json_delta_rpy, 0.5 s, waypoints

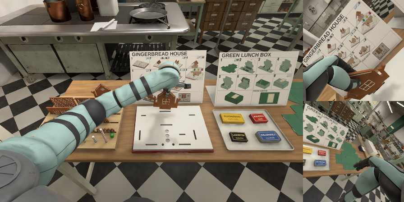R 395 -386 1276, -1 0 -100, 91 -42 -1, 81, tips 13 -10 103, 18 89 104, 3 90 105. L 591 158 1011, 0 0 -100, -93 -38 0, 1, tips 12 -31 104, 17 -44 106, 3 -46 105. Base. Camera 87 29 1485, 65 27 -71, 37 -93 -1

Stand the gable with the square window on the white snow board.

{"right": {"position": {"x": 0.1, "y": 1.0, "z": 0.3}, "rotation": {"roll": -0.1, "pitch": 0.2, "yaw": 0.2}, "thumb": {"thumb_x": -0.1, "thumb_y": 0.0, "thumb_z": 0.0}}, "left": {"position": {"x": 0.0, "y": 0.0, "z": -14.0}, "rotation": {"roll": -0.2, "pitch": -0.2, "yaw": -0.1}, "grip": 0.00, "thumb": {"thumb_x": 1.6, "thumb_y": -12.7, "thumb_z": -4.5}, "index": {"index_x": -0.3, "index_y": 8.8, "index_z": -3.2}, "middle": {"middle_x": 0.4, "middle_y": 2.5, "middle_z": -0.7}}, "base": {"forward": -0.1, "left": 0.1, "turn_left": 0.0}}
